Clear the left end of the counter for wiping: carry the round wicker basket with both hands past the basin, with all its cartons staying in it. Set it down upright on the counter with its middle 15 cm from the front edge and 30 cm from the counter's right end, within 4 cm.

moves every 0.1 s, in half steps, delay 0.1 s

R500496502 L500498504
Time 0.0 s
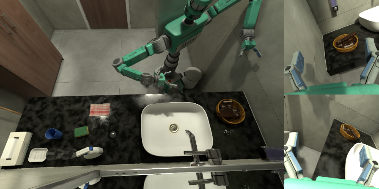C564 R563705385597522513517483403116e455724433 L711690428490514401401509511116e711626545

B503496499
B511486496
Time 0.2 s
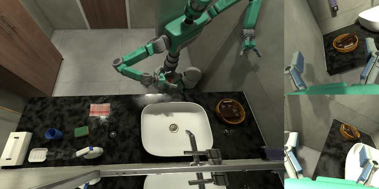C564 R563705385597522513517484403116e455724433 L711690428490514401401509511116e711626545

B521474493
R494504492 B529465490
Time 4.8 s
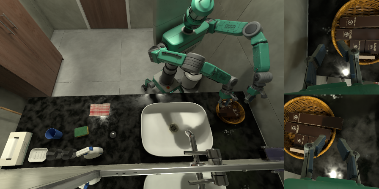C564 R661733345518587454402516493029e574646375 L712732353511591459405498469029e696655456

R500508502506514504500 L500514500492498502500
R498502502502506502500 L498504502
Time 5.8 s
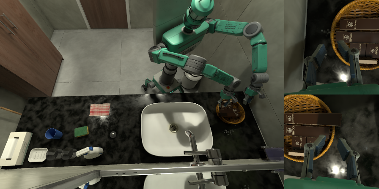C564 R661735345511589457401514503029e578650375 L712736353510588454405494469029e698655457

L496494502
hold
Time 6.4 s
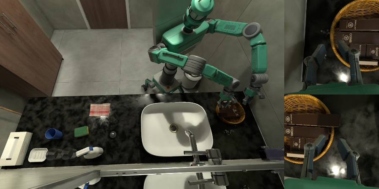C564 R661738344511589456401514503029e579650375 L712738351510588454405494469029e698657456

R504568484 L502568486500500498500
R500552494 L500552496
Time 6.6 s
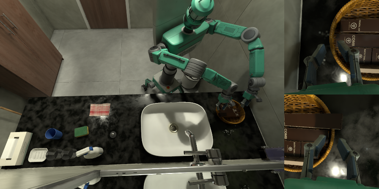C564 R662746341511589457401513503029e581655374 L712746349510588454405494469029e698663453

R498530500 L498528500
R498510502 L496510502500500500500
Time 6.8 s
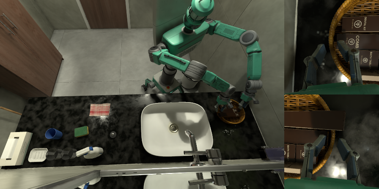C564 R662752341511589457401513503029e583659373 L713752348511588454405495469029e698667451

R498500502
L498496502
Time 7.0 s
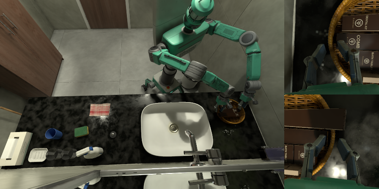C564 R662753341511589457401514503029e583660373 L712753348510588454405495469029e698668450

R498496502500500500471 L498496502500500500471
hold
R498498502 L498498502
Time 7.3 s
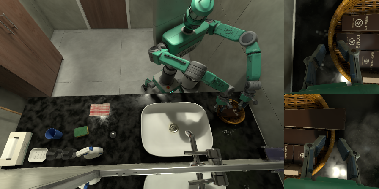C564 R662753341511589457401514503029e583660373 L712753348510588455405495469029e698668450

hold
hold
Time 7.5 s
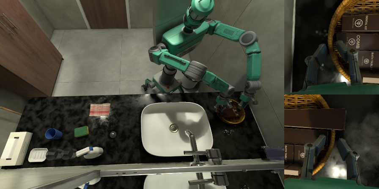C564 R662753341511589457401514503021e583660373 L712753348510588455405495469013e698668450

hold
hold
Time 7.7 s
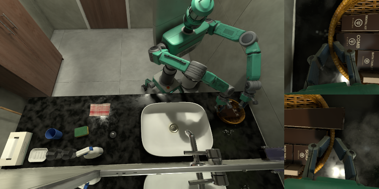C564 R662753341511589457401513503009e583660373 L712753348510588455405495469009e698668450

hold
R500484500500498498500 L496484504500496500500
R498470496500496498500 L496470508500494500500
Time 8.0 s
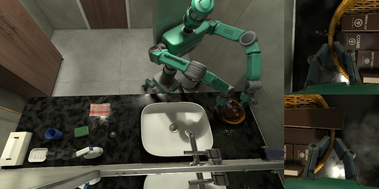C564 R662753341511589457401513502009e583660373 L712753348510589455405495469009e698668450

R496446494500490498500 L492444514500490500500e484462506
R496426494500486500500 L488426520500484500500
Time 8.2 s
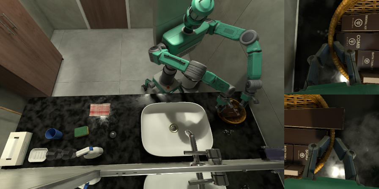C564 R662749340512589457401514500009e582659372 L712749349512589455406495466009e697666451

R492410494500482500500 L484408526500482500500
R490406498500480498500 L477404532500480500500
